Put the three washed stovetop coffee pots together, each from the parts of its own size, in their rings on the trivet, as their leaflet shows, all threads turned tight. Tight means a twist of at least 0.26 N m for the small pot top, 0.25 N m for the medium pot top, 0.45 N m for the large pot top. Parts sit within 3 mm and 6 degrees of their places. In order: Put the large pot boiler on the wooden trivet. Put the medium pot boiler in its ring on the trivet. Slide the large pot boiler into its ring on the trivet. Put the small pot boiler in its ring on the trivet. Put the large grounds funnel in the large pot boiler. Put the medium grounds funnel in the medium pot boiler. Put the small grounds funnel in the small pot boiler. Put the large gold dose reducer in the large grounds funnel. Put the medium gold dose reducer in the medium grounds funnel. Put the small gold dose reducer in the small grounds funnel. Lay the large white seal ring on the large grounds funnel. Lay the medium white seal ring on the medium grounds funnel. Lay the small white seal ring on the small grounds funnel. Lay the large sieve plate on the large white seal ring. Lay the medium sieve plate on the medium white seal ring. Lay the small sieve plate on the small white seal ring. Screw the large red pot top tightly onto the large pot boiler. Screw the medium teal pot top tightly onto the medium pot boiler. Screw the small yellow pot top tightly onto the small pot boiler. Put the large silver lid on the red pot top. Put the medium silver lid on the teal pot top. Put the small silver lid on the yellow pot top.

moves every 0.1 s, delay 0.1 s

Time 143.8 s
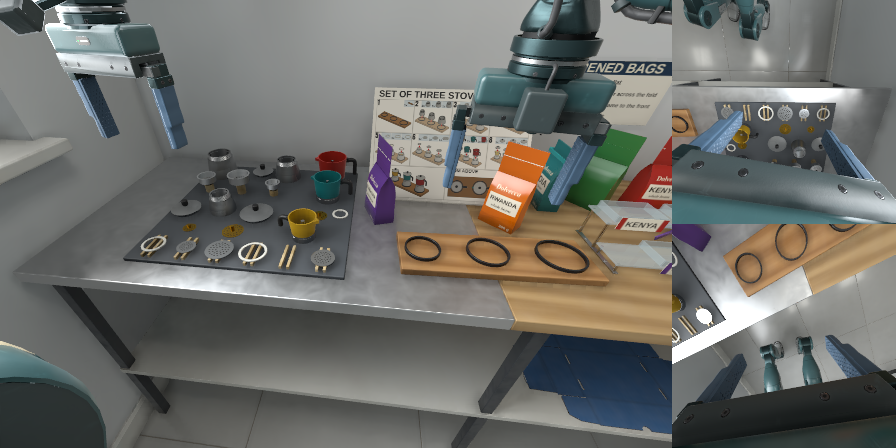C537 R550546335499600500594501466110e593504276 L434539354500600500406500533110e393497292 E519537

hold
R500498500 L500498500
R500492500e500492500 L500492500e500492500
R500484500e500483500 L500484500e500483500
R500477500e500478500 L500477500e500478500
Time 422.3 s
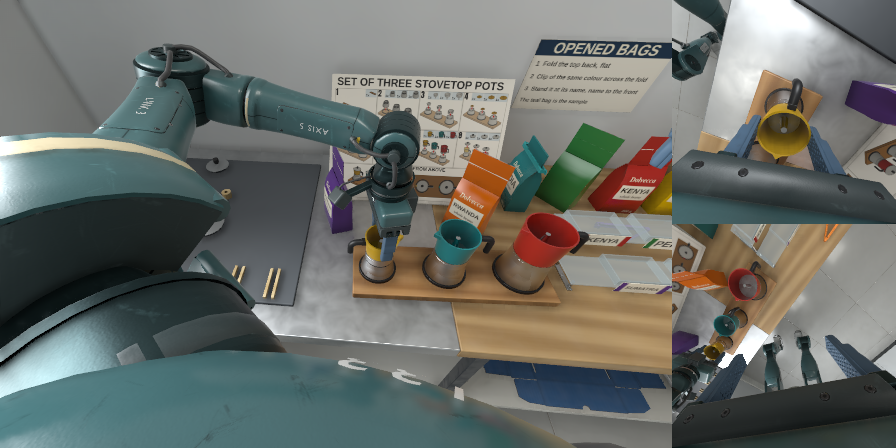C547 R589543305500600501570501429110e602501233 L519611344500600500487500599063e446543356 E545547

L500500500500500500513
L500500500500500500500
L500498500499499501500
L500490500500495501500
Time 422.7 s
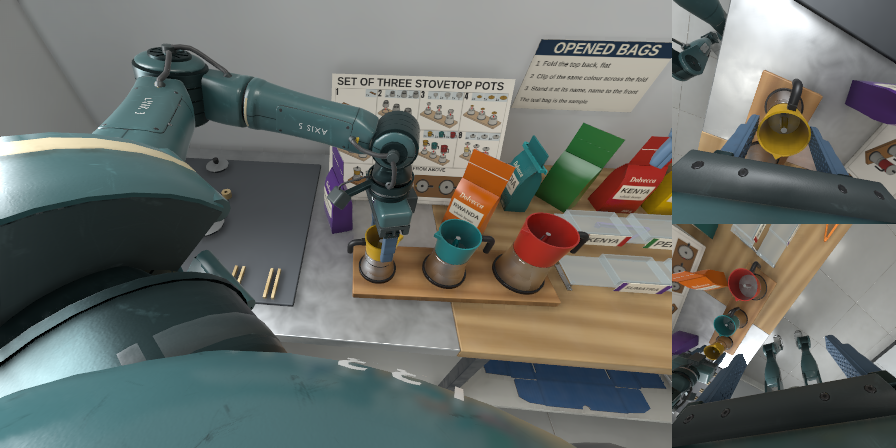C547 R589543305500600501570501429110e602501233 L519611344500600500487500599072e446543355 E545547

L500484500500490500500
L500483500500483500500
L500486500499473500500
L500492500499459500500
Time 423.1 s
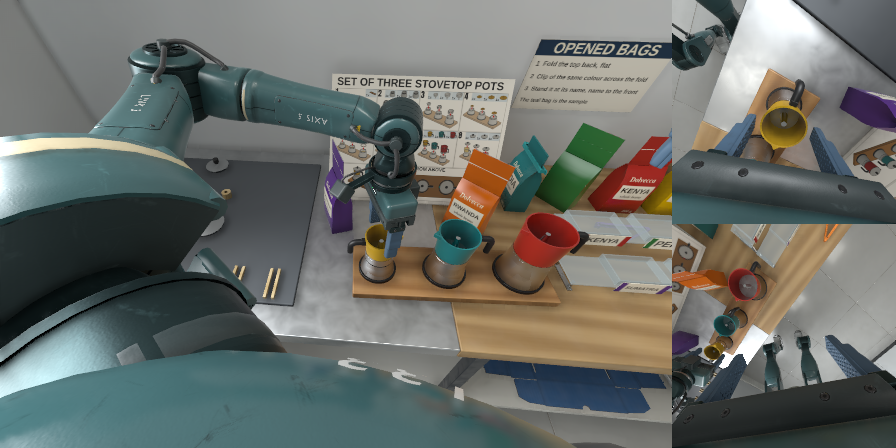C547 R589543305500600501570501429110e602501233 L519605344500600499468501595076e445541355 E545547

L500497500499448500500
L500500500499444500500e502499500
L500500500500443500500
L500500500500443500500
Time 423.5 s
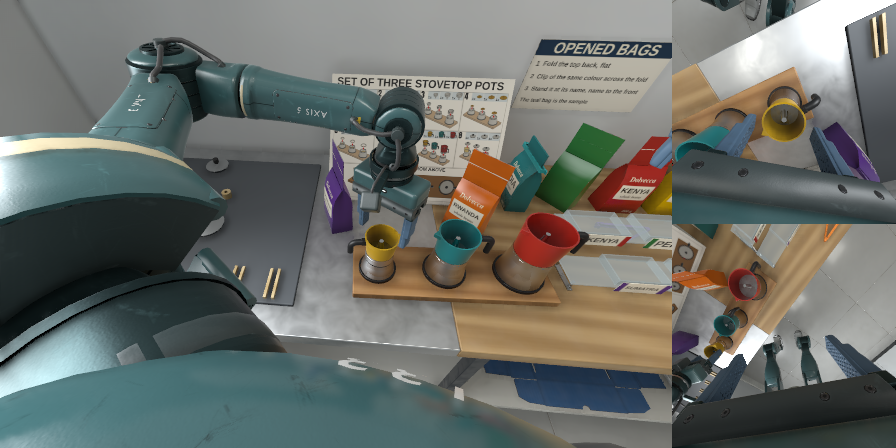C547 R589543305500600501570501429110e602501233 L519603344500600499412500547076e445541355 E545547

L500500500499443500500
L500500501499443500500
L500500500499442500500e502499500
L500500500499443500500
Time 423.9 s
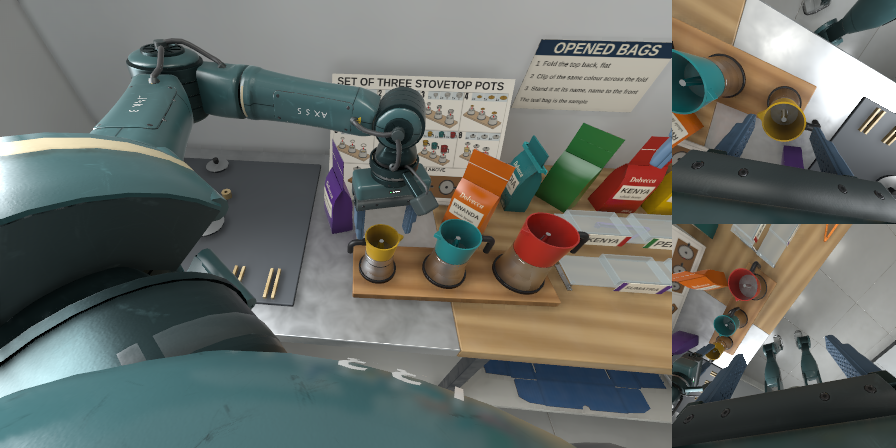C547 R589543305500600501570501429110e602501233 L519603344500600500403500475076e445542355 E545547

L500500500499443500500
L500501500499443500500
L500500500499443500500e500500500
L500500500500443500500
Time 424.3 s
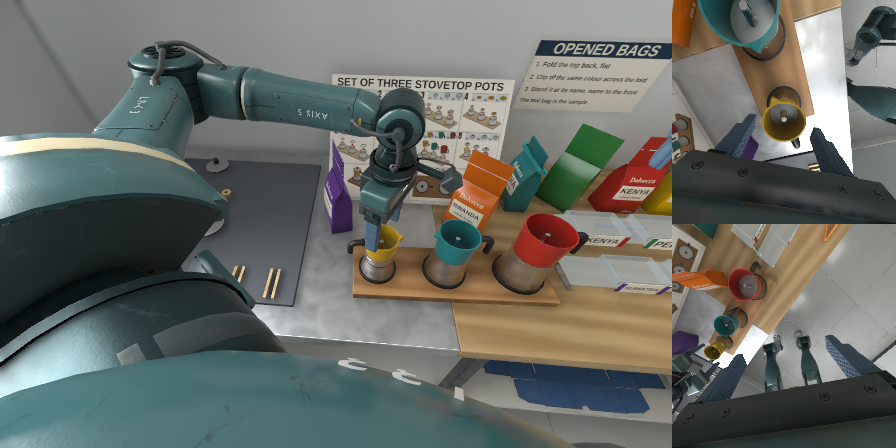C547 R589544305500600501570501429110e602501233 L519604344500600499454499411076e445542355 E545547

L500500500500443500500
L500500500499443500500e500500500
L500500500499442500500
L500500500499442500500
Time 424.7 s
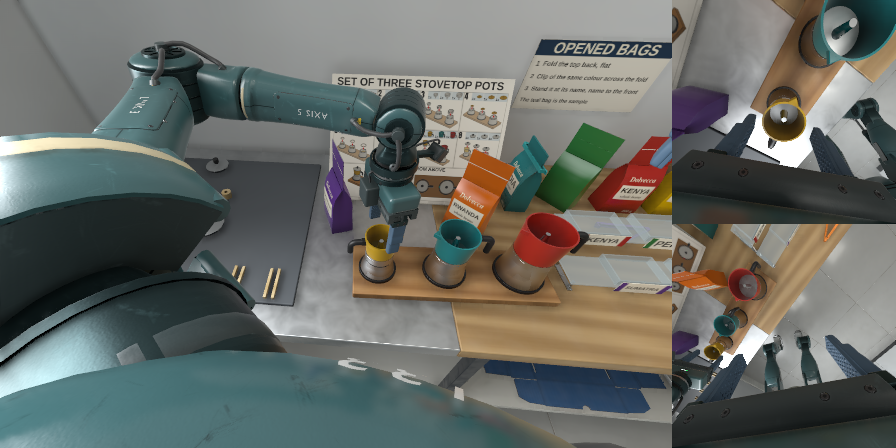C547 R589543305500600501570501429110e602501233 L519603344500600499536499407076e445542355 E545547

L500500500499443500500
L500500500500443500500e501500500
L500500500500443500500
L501500500499443500500
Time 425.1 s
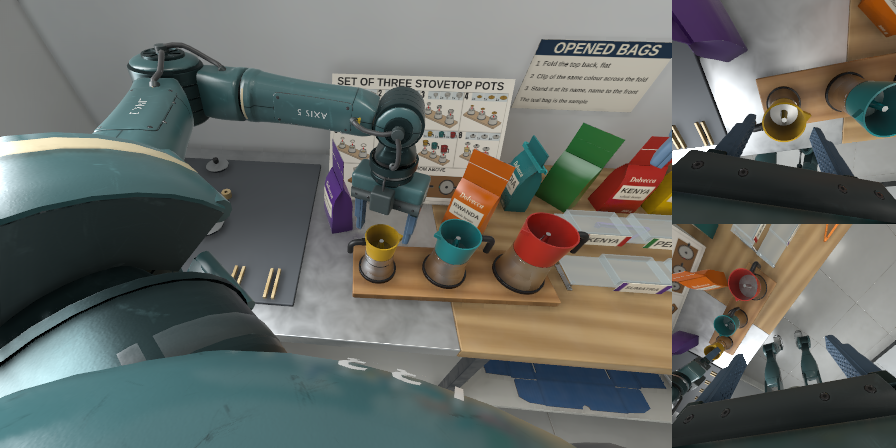C547 R589543305500600501570501429110e602501233 L519603344500600499594500466076e445542355 E545547

L500500500499443500500e502500500
L500500500499442500500
L500501500499448500500
L500503500499463500500
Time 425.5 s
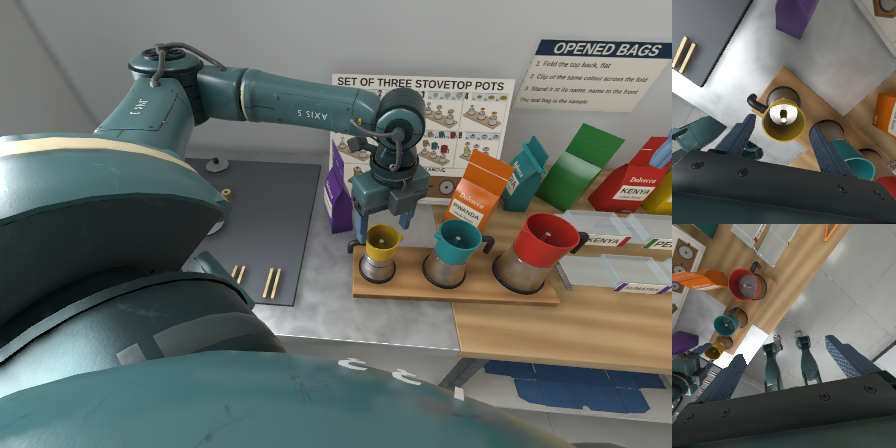C547 R589544305500600501570501429110e602501233 L519603344500600499583500556076e445543355 E545547

L500506500500479500500
L500511500500489500500
L500516499500494500500
L500518500e502504500
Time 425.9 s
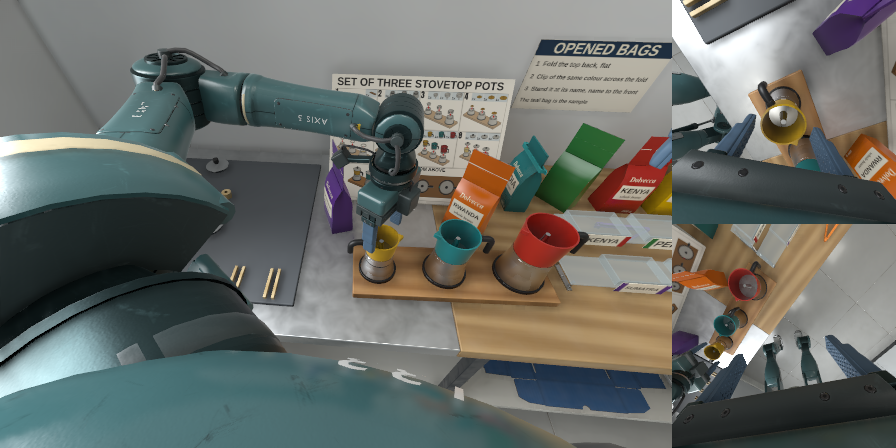C547 R589544305500600501570501429110e602501233 L519606345500600499563500578076e445544355 E545547

L500515500e503502500
L500509500500500500500
L500504500500500500460
L500501500500500500460
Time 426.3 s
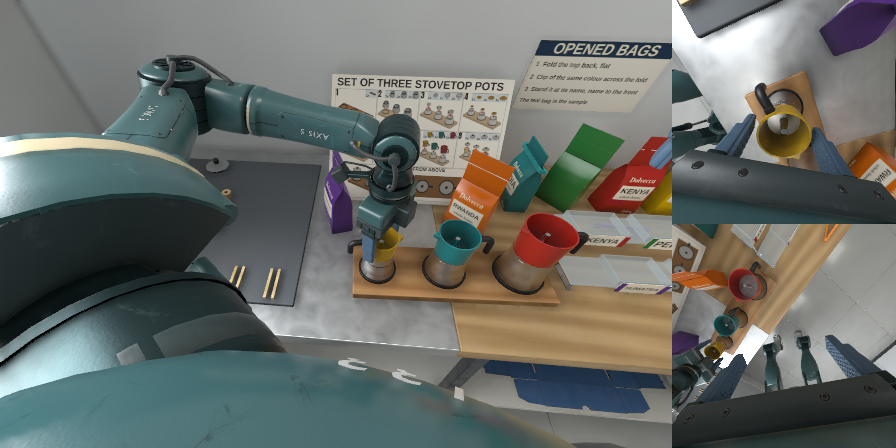C547 R589544305500600501570501429110e602501233 L519612344500600500561501579076e446546355 E545547

L500500500500500500460
L500500500500500500490
L500500500500500500490
L500500500500500500490
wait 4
L500500500500503500500
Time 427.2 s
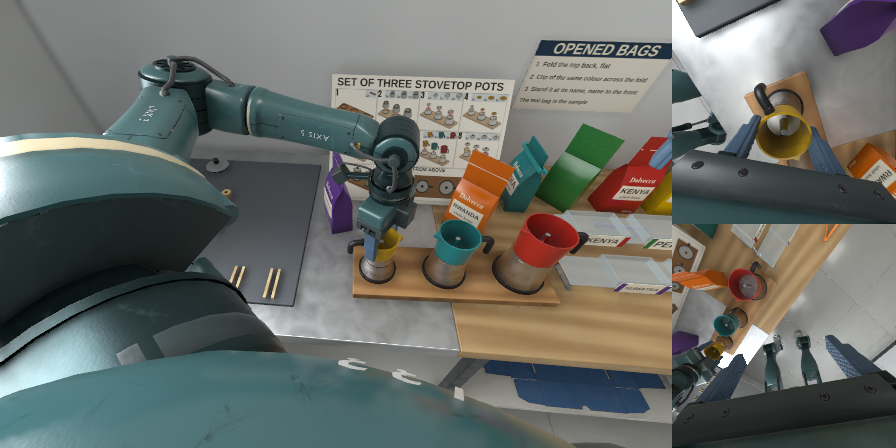C547 R589544305500600501570501429110e602501233 L519613344500600500561500579063e446546355 E545547

L500501500500512500500
L500503500500524500500
L500504500500536500500
L499504500500545500500
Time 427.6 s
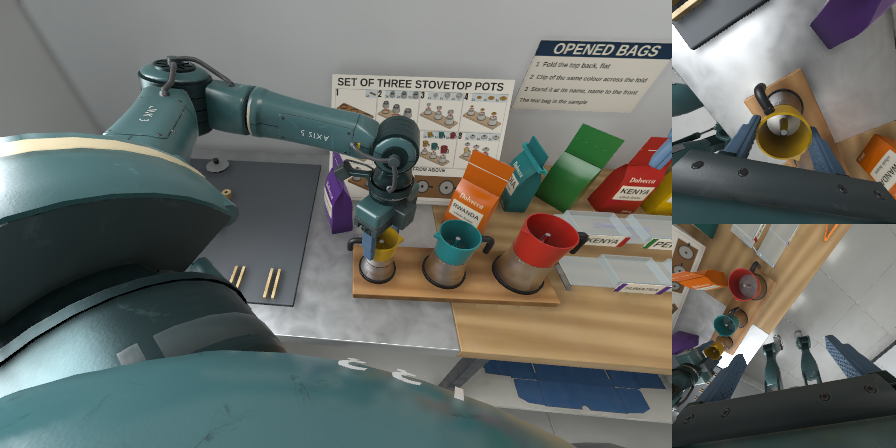C547 R589544305500600501570501429110e602501233 L519613344500600499574500567063e446546355 E545547

L499503500501548500500
L499503500501548500500
L500503500501548500500
L500503500501549500500
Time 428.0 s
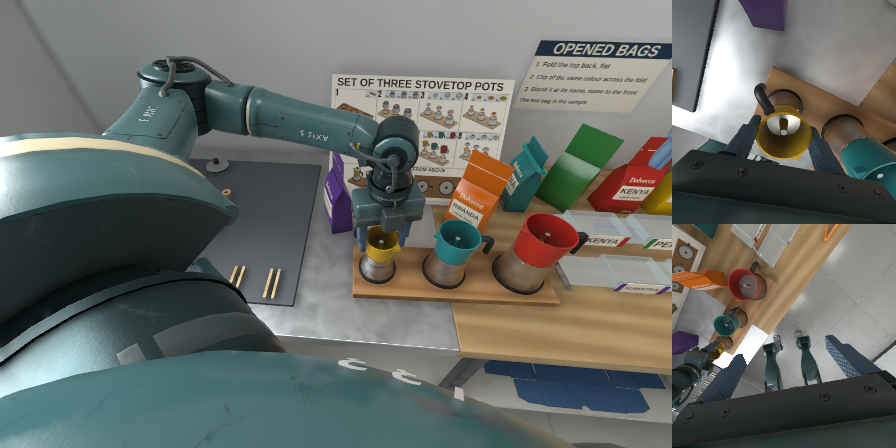C547 R589544305500600501570501429110e602501233 L519613344500600499600500505063e446546355 E545547

L499503500501549500500
L499503500501548500500
L499503500501548500500
L499503500501549501500
